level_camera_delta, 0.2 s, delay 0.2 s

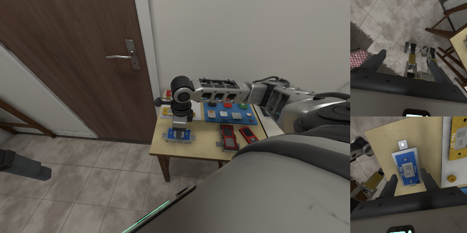R 17 421 270, -1 100 -1, 9 1 100, 60. L -294 231 23, 0 100 0, 87 0 50, 110. Base. Head -30 51. Camera 484, 0 78 63, 100 0 0

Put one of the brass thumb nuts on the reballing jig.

R531499551501452500472 B500500500
